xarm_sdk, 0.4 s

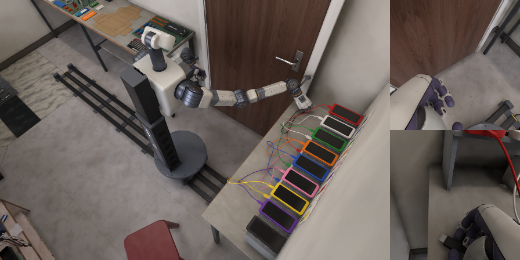R 670 -626 779, 42 -17 -89, -37 -93 1, 7, tips 17 31 107, 18 61 108, 6 44 74, -10 40 66, -21 39 59. L 364 64 783, -51 -44 -74, -86 21 46, 14, tips 17 -26 106, 17 -67 108, 7 -43 74, -10 -40 66, -21 -39 60. Base. Camera -444 -924 2104, 31 45 -84, 72 -69 -10
right.set_servo_cartesian([669.8, -626.1, 778.8, 179.5, -26.9, -21.5])
right.set_gripper_position(59)
right.move_thumb(17.0, 30.6, 106.5)
right.move_index(18.2, 61.0, 108.4)
right.move_middle(6.1, 43.7, 74.2)
right.move_ring(-9.8, 40.0, 65.6)
right.move_little(-21.5, 38.6, 59.2)
left.set_servo_cartesian([364.5, 63.9, 782.6, 148.0, -29.0, -86.7])
left.set_gripper_position(125)
left.move_thumb(17.1, -26.2, 106.2)
left.move_index(17.2, -67.3, 107.8)
left.move_middle(6.5, -43.2, 74.4)
left.move_ring(-9.7, -39.9, 65.9)
left.move_little(-21.3, -38.8, 59.7)
base.move(0.0, 0.0, 0.0)

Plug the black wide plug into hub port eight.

right.set_servo_cartesian([670.2, -625.7, 773.9, 180.1, -27.1, -21.7])
right.set_gripper_position(15)
right.move_thumb(18.1, 33.8, 104.7)
right.move_index(19.2, 54.5, 105.8)
right.move_middle(6.1, 43.7, 72.2)
right.move_ring(-9.7, 40.2, 64.2)
right.move_little(-21.4, 38.8, 58.9)
left.set_servo_cartesian([364.8, 63.2, 782.5, 147.9, -28.9, -86.7])
left.set_gripper_position(128)
left.move_thumb(17.1, -25.6, 106.8)
left.move_index(17.1, -67.2, 107.9)
left.move_middle(6.6, -43.3, 74.6)
left.move_little(-20.8, -38.8, 59.1)
base.move(0.0, 0.1, 0.0)
